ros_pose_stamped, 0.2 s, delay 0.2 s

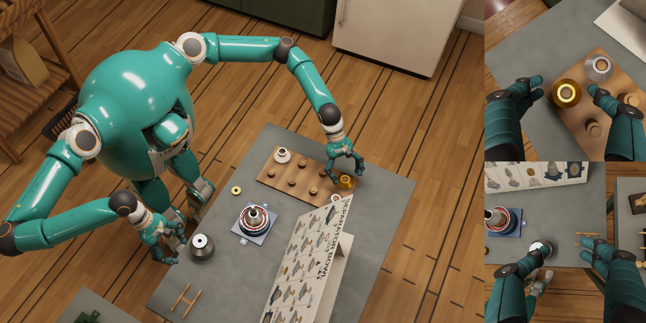R 432 -269 200, 47 13 -87, 26 -97 0, 46, tips 0 -32 145, 12 31 146, -12 31 147. L 646 309 71, 52 -19 -83, -48 -87 -10, 68, tips 0 44 145, 12 -42 147, -12 -42 147. Base. Camera 950 -455 1397, -40 37 -84, 76 65 -7
right_pose: {position: {x: 0.4322, y: -0.2692, z: 0.1997}, orientation: {x: -0.960, y: -0.125, z: -0.248, w: 0.034}}
right_gripper: {position: 0.0458}
right_thumb: {thumb_x: 0.0000, thumb_y: -0.0321, thumb_z: 0.1452}
right_index: {index_x: 0.0115, index_y: 0.0308, index_z: 0.1465}
right_middle: {middle_x: -0.0115, middle_y: 0.0307, middle_z: 0.1468}
left_pose: {position: {x: 0.6463, y: 0.3094, z: 0.0708}, orientation: {x: 0.924, y: -0.250, z: 0.287, w: 0.024}}
left_gripper: {position: 0.0681}
left_thumb: {thumb_x: 0.0000, thumb_y: 0.0435, thumb_z: 0.1454}
left_index: {index_x: 0.0115, index_y: -0.0417, index_z: 0.1466}
left_middle: {middle_x: -0.0115, middle_y: -0.0417, middle_z: 0.1467}
base: {forward: 0.0000, left: 0.0000, turn_left: 0.000}

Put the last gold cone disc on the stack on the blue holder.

right_pose: {position: {x: 0.4320, y: -0.2694, z: 0.1998}, orientation: {x: -0.960, y: -0.125, z: -0.249, w: 0.034}}
right_gripper: {position: 0.0460}
right_thumb: {thumb_x: 0.0000, thumb_y: -0.0314, thumb_z: 0.1459}
right_index: {index_x: 0.0115, index_y: 0.0310, index_z: 0.1465}
right_middle: {middle_x: -0.0115, middle_y: 0.0310, middle_z: 0.1469}
left_pose: {position: {x: 0.6462, y: 0.3093, z: 0.0623}, orientation: {x: 0.924, y: -0.249, z: 0.288, w: 0.022}}
left_gripper: {position: 0.0683}
left_index: {index_x: 0.0115, index_y: -0.0420, index_z: 0.1467}
left_middle: {middle_x: -0.0115, middle_y: -0.0421, middle_z: 0.1467}
